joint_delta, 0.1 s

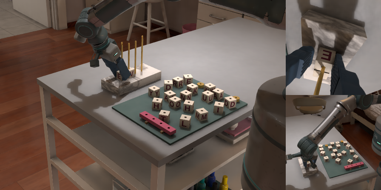R joints -18 78 49 -34 64 118, 735 97 57, 8 -49 -87, 99 14 1, 36. Torso joints 220. Base. Camera -387 827 679, 70 -53 -47, -59 -81 2

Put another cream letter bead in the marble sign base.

R500495502501503499500 B500500500
